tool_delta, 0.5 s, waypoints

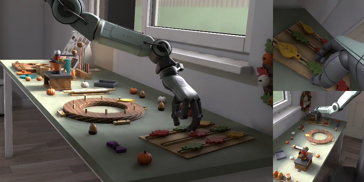R 181 349 1191, 0 100 0, 64 0 -77, 46, tips 19 24 148, 30 89 150, 9 89 150, -13 48 80. Base. Camera 380, 1 20 98, 100 -5 0

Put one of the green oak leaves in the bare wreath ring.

R500500504500500500498t500502500i500499500m499498500r500500500
